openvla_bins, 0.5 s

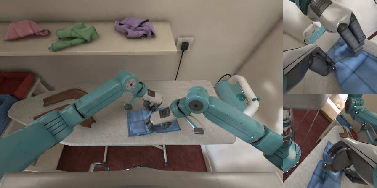R 72 145 546, 0 58 81, -100 1 0, 33, tips 16 25 123, 21 72 125, 4 75 125. L 54 72 613, 0 58 81, -100 5 -3, 0, tips 16 -33 124, 21 -47 124, 5 -44 124. Base. Head 0 54. Camera 1457, 0 -58 -81

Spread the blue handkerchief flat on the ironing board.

124 137 145 127 126 126 121 128 125 128 128 130 128 128 128 128 128 132 131 128 128 128 0 128 128 128 128 128 128 128 128 128 128 128 128 128 128
